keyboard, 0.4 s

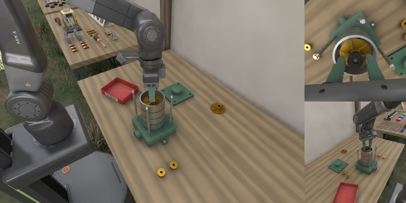R -17 401 452, 0 100 0, -1 0 100, 39. Camera 604, -3 70 72, 100 4 0

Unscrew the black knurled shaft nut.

> f1 e12
